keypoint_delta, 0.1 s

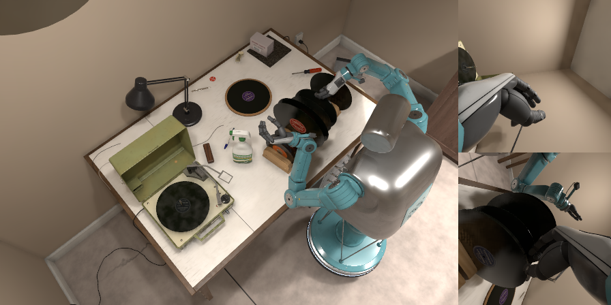R 375 1326 1066, -53 79 31, -56 -6 -82, 21, tips 15 29 124, 21 65 126, 4 65 125. L 99 1166 798, -52 -65 55, 77 -8 64, 18, tips 15 -31 124, 21 -63 125, 4 -63 125. Base. Camera 1609, -4 87 49, 100 5 0

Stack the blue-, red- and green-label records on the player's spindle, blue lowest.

R500510500502501501500499503t500500500i500500500m501500500 L500500500503500502497501497t500500500m500501500
